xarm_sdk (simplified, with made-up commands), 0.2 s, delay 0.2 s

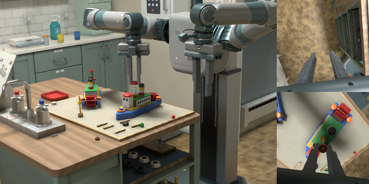R 545 67 155, 0 0 -100, -61 79 0, 22. L 624 500 210, 0 0 -100, -4 -100 0, 40. Base. Camera 1737 1392 611, -65 -71 -27, -73 68 -3
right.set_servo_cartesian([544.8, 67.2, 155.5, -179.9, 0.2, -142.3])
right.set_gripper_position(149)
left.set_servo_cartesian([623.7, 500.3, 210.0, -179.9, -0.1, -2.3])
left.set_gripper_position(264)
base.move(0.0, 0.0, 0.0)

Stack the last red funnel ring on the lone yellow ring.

right.set_servo_cartesian([538.4, 62.2, 147.7, -179.9, 0.2, -142.2])
right.set_gripper_position(0)
left.set_servo_cartesian([623.8, 500.3, 210.0, -179.9, 0.0, -2.3])
base.move(-0.1, 0.0, 0.0)
